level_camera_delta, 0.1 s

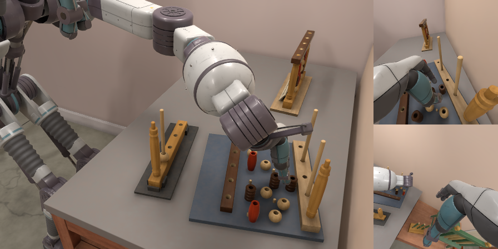R -195 115 421, 0 100 0, 89 0 -46, 119, tips 21 -14 152, 30 130 154, 6 130 155. L 238 543 588, 36 93 -9, -22 -1 -98, 20, tips 21 -30 153, 23 -86 155, 9 -54 93. Base. Camera 627, 0 57 82, 100 0 0

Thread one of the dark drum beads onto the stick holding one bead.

R500500500t500500500 L505503503500500500499t500500500i500500500m500500500
